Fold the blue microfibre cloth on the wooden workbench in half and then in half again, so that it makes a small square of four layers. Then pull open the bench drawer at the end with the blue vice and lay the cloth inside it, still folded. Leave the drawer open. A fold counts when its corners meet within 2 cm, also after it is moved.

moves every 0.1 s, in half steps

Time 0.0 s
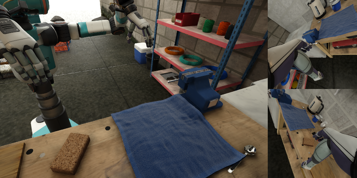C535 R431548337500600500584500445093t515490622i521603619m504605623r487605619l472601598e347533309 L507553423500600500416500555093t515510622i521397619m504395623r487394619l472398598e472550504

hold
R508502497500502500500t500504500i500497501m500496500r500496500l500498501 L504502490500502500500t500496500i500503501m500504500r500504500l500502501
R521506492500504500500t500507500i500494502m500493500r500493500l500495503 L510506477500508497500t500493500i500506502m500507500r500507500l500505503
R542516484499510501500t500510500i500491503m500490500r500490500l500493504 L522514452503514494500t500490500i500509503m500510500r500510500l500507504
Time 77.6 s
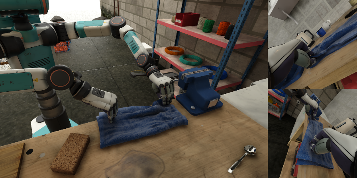C535 R479596343514599501599486504000t515557617i523561623m505544621r487550620l472552607e372545313 L534596362527582450469556576000t515459622i521446621m504450624r488452620l472450606e478546473

R490502496i497481493 L499508499
R490500496 L499508499
R490500496t506525481e491492498
R487500496i499479493
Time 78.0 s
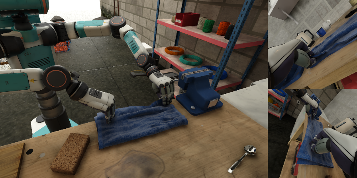C535 R477596342514599501599486504000t514558617i521563623m504544621r487550620l472552607e370544312 L534596362527582451468556576000t515459622i521446621m504450624r488452620l472450606e478546473

R487502496
R488502495 L500508500
R488500495t506525481 L499508499
hold
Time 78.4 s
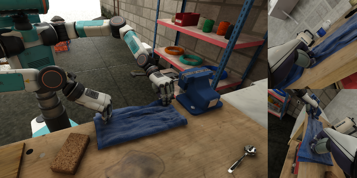C535 R475596342514599501599486504000t515558617i522563623m504544621r487550620l472552607e367544311 L534596362527582450469556576000t515459622i521446621m504450624r488452620l472450606e478546473

hold
hold
L500508500
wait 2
R501486499
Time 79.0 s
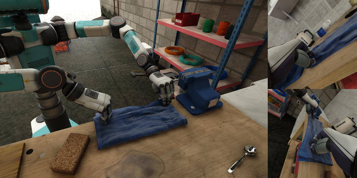C535 R475596342514599501599486504000t515559617i522563623m504544621r487550620l472552607e367544311 L534596362527582450469556576000t515459622i521446621m504450624r488452620l472450606e478546473

R504470498
R516460501500502497500
R531460498501506493500
R559470494502512486500 L500510500
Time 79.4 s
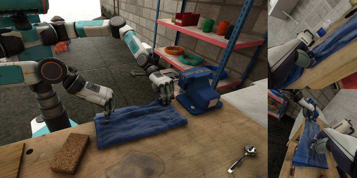C535 R479589342516599501599484502000t515559617i522563623m504543621r487550620l472552607e369541313 L534596363527582450468556576000t516459622i521446621m504450624r488452620l472450606e478546473

R583482489500518479500e551504522 L499510499
R597492488499520477500t505515488i498483495m501499497r500502500l500502500e561512528
R599494489500518476500t503507493i499489497m500502498e565520532
R594498491502518477500t501498498i500494499m500504500
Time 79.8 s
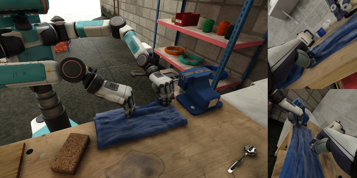C535 R499586339532595498594468488000t515557617i521563623m504545620r487551620l472553607e382544318 L534596362527582450469556576000t515458622i521446621m504450624r488452620l472450606e478546473

R588500496500518479500t499490502i501500500m499506502
R578508503499516480500t499490503i500501500 L500510500
R564516507499512483500
R553520507501512484500
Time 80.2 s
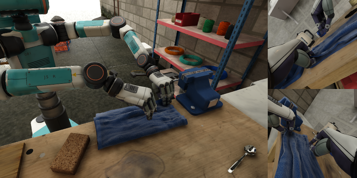C535 R517587339544590494587456478000t516551618i522564623m504548620r487552620l472554607e394551327 L534596362527582450469556576000t516458622i521446621m504450624r488452620l472450606e478546473

R543524506499510486500
R529526504500506492500i500499500
R517528502
R508526500i499499500
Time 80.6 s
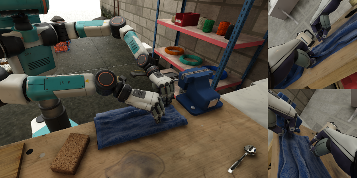C535 R523592340549587492583451473000t516550618i522564623m504548621r487552620l472554607e399558331 L534596362527582450469556576000t516458622i521446621m504450624r488452620l472450606e478546473

R503522497i499499500e504508504
R504514490 L497510497
R508502488 L497510500
R508500485t499507499i500496499m500496500r500498500l500498500
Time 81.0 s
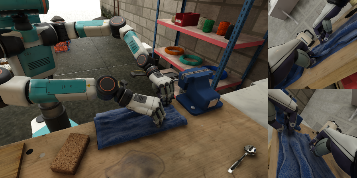C535 R525595338549587492583451473000t516550618i521563623m504548621r487552620l472554607e400559332 L534596362528582450469556576000t515458622i521446621m504450624r488452620l472450606e478546473

R508500483t501520491i500488497m501492498
R509500481t504531480i499481493m501489495
R509498481t504530479i499481493m502490495
R508498483t505527481
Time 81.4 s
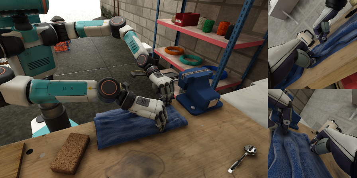C535 R527595334549587492583451473000t515557617i522562623m505544620r487550620l472552607e401558334 L534596362528582450469557576000t516458622i521446621m504450624r488452620l472450606e478546473

R506498484 L499510499
R504490490i498480493
R501480496
R497470500
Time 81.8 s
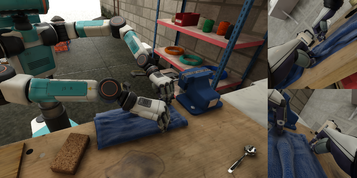C535 R528593332549587492583451473000t515558617i523562623m504543620r487550620l472552607e402557334 L534596362527582450469556576000t515458622i521446621m504450624r488452620l472450606e478546473

R497464500
R497466500
R499474501e497480497
R499484501t505518485i498482494m500498497r500502500l500502500e503486500
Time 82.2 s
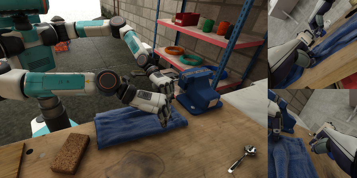C535 R527586332549587492583450473000t515558617i523562623m504543620r487550620l472552607e401553333 L534596362527582450468556576000t515458622i521446621m504450624r488452620l472450606e478546473

Rt503510491i498487497m500501499e500496500
R500502500t501502496i499493498m500504500 L500510500
R500502500t500494501i499498500m500506502 L500510500
R501500499t499490503i500501500m500506503
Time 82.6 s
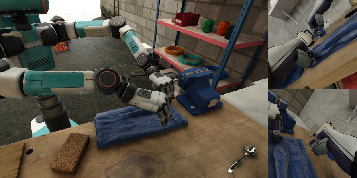C535 R527586332549587492583451473000t515556616i522562623m504544619r487552620l472554607e401552333 L534596362527582450469556576000t516458622i521446621m504450624r488452620l472450606e478546473

Ri500502500m499506503
R500500500t498492502m499506503l501498500 L499510499501500501500
R496500499497496503500t497486503i500505500m499512503r500507501l500504501 L499510499506500503500
R491498498496490507500t497474504i500512501m498523503r500520502l498516502 L500508500512500505500
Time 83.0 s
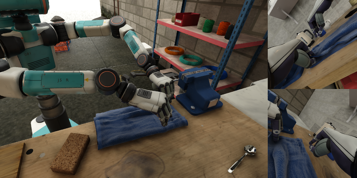C535 R527586332549587492583451474000t516549618i522564623m504548621r487552620l472553607e401552333 L534596362527583451468556577000t515458622i521446621m504450624r488452620l472450606e478545472

R486494495494484513500t498466503i499516501m499525502r500529501l499526500 L500508497519500509500
R478492491490478518500i499513500m501522500r501519499l499522499 L500506497525500511500
R475492489490476520500m501514499l501514498e495484493 L500506497529500513500e489464452
R475494489488474522500m501507499r500504498l502507499e496482499 L501506496532500515500
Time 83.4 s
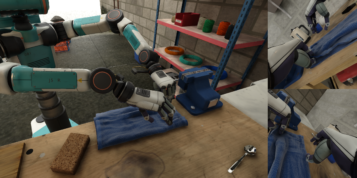C535 R522585330539592492592461491048t514516621i521580624m503577623r488578620l471579607e399547332 L534596362520592466465539585000t516458622i521446621m504450624r488452620l472450606e476536464

R475494491488472522500e499484501 L503504497532500515500e490492451
R475490491488472522500t501500500i500500499e502498504 L501504499533500514500
R474494493488472522500e507502507 L500504497533500514500e492510447
R474494493488474522500t501501501i500499500 L501504496532500515500
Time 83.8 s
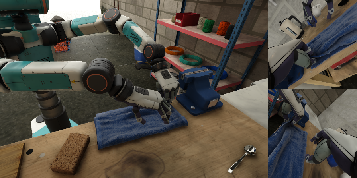C535 R516583328525596491596477514051t514514621i521581623m504580622r487581619l473582606e400545332 L534596362510599489462514591000t516459622i521446621m504450624r488452620l472450606e474535453

R477492493490474520500i500499500 L503504497530500514500
R477494493490476520500 L500504497529500513500
R480496495492480515500 L499504499520500510500
R489496498495488509500 L499504499513502506500
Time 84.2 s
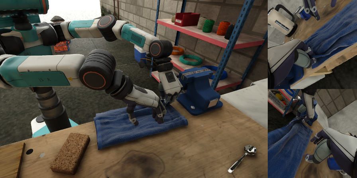C535 R510582326513598487594491532050t515515622i521580623m504580622r487581619l473582606e402544336 L534596361501600508462493592000t516459622i521446621m504451624r488452620l472450606e469541438

R497498500497494506500 L497504503507500504500
hold
hold
hold
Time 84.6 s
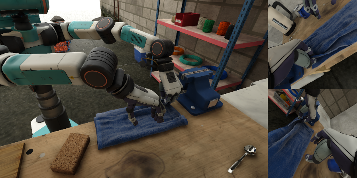C535 R510582326511598486594494535050t515515622i521580623m504580622r487581619l473582606e404544337 L534596362499599511462490592000t516459622i521446621m504451624r488452620l472450606e468542435

hold
hold
R497498497 L499504499
R496498496
hold
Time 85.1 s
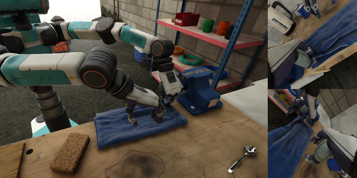C535 R510582326511598486594494535050t515515622i521580623m504580622r487581619l473582606e404544337 L534596362499599511462490592000t516459622i521446621m504451624r488452620l472450606e468543434

hold
hold
L497504503t505467479i498518492m501510494r499497500l500498501e507508507
L497504506t502488493i500501499m500494499r499486502l498488502
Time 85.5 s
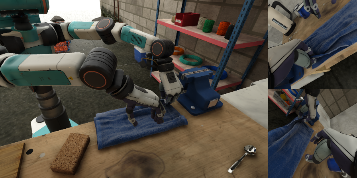C535 R510582326511598486594494535050t515515622i521580623m504580622r487581619l473582606e404544337 L534596362499599511462490592000t516459622i522446621m504450624r487452620l472450606e468543435

L496506510t500515500i500484503m500477500r498472501l498475502
R500500500 L496504507t499527501i499476503m500472500r499471499l500473500
R499500499 Lt499532501i498476502m501472500r501481498l501481499
L496506502t499519500i498476499m501477499r502491498l501491499
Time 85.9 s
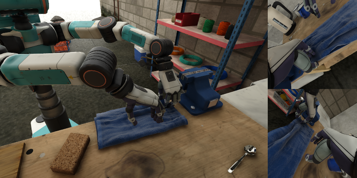C535 R509582326511598486594494535050t515515622i521580623m504580622r487581619l473582606e403544337 L534596364499599511462490592036t515480623i521428624m504428623r486422620l471423607e470542439

R500500497 L494508503t500506499i498482497m501483498l501495499
L496508507i499486497m500488499
L496508507t500498500i500491497
L496506507i500496498
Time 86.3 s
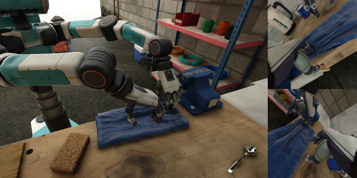C535 R509582326511598486594494534050t515515622i521580623m504580622r487581619l473582606e403544336 L533596364499599510462490592057t515486622i520413622m504414621r488420619l472419607e471540442

R501500501 L498506509i500499499m500498501
L498504509i500502501m500501502
L496494507i500505502m500503502
L496482507i500507502m500505502
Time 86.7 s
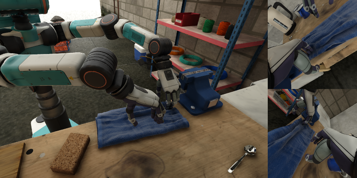C535 R510582326511598486594494535050t515515622i521580623m504580622r487581619l473582606e403544337 L533595365499599510462490592059t515485622i520411621m504412622r488420619l472418606e472539444

L492470506i500507501m500506501
R500498500 L489462503501502499500i501506501m500505501
L488462505497510495500m500504500
L483464504495518490500
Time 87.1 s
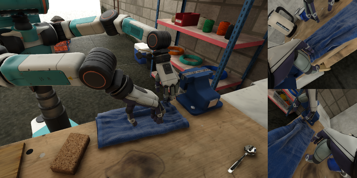C535 R509582325511598486594494535050t515515622i521580623m504580622r487581619l473582606e403544337 L530588366501599510465491593051t515485622i521419623m504419624r488420619l472418606e472534448

R500498503 L477460501494522486500
L473458497492522488500
L479468500494518489500
L487482499495512493500
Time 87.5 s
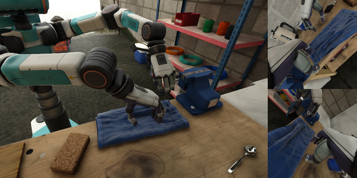C535 R510582326511598486594494535050t515515622i521580623m504580622r487581619l473582606e404544337 L526580366512599504479498598050t515485622i521420623m504420623r488420619l472418606e473529456

R497500497 L493492496
L497496497500502500500
hold
R500498503
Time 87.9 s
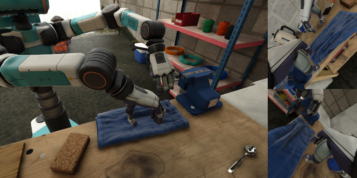C535 R510582325511598486594494535050t515515622i521580623m504580622r487581619l473582606e403544337 L526579366514599503482499598050t515485622i521420623m504420623r488420619l472418606e473529457

hold
R500500500 L500500500
R498500496 L494500495499508499500
L484498494497518497500
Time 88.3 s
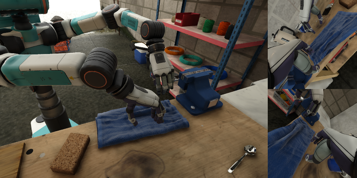C535 R510582326511598486594494535050t515515622i521580623m504580622r487581619l473582606e404544337 L525579366514599503483500599050t515485622i521420623m504420623r488420619l472418606e473529457

L474496493496530496500
R499498501 L466498490494540495500
L464500489493546493500e508520510
L464502489493548493500e507522498
